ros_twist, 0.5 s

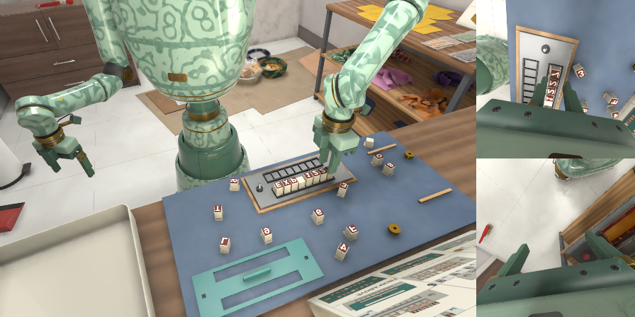R 365 -303 2, 0 0 -100, 0 100 0, 110. L 294 435 80, 0 0 -100, 85 52 0, 30. Base. Camera 829 348 585, -70 -19 -69, -22 97 -5

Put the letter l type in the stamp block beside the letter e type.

right_twist: {linear: {x: 0.000, y: 0.000, z: 0.000}, angular: {x: 0.00, y: 0.00, z: 0.00}}
right_gripper: {position: 0.110}
left_twist: {linear: {x: 0.180, y: -0.159, z: 0.010}, angular: {x: -0.01, y: 0.00, z: -0.39}}
left_gripper: {position: 0.032}
cmd_vel: {linear: {x: 0.000, y: 0.000}, angular: {z: 0.000}}
